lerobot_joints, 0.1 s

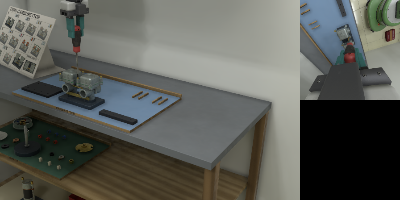R joints -58 83 87 138 -87 -98 22, 591 -31 305, 0 0 -100, -98 19 0, 31. Torso joints 592. Base. Camera -581 -1080 705, 78 48 -39, 53 -85 2
{"j1.pos": -58.5, "j2.pos": 82.7, "j3.pos": 86.9, "j4.pos": 137.9, "j5.pos": -87.2, "j6.pos": -97.7, "j7.pos": 21.8, "grip.pos": 33, "t1.pos": 592.3, "forward.pos": 0.0, "left.pos": 0.0, "turn_left.pos": 0.0}

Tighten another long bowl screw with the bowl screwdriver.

{"j1.pos": -58.3, "j2.pos": 82.6, "j3.pos": 86.7, "j4.pos": 137.7, "j5.pos": -87.3, "j6.pos": -97.9, "j7.pos": -7.6, "grip.pos": 23, "t1.pos": 592.6, "forward.pos": 0.0, "left.pos": -0.2, "turn_left.pos": 0.0}
